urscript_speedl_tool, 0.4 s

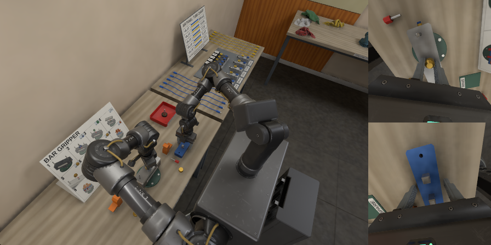R 98 1060 718, 0 100 0, 88 0 -48, 68. L -96 976 517, 0 100 0, -52 0 85, 23. Base. Camera 1886, 7 76 64, 100 -9 0

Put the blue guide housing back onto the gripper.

speedl(in_tool([0.001, 0.000, 0.019, 0.00, 0.00, 0.00]), a=5) # right
rq_move(98) # right
speedl(in_tool([0.000, 0.000, 0.000, 0.00, 0.00, 0.00]), a=5) # left
rq_move(224) # left
set_base([0.000, 0.000, 0.000])
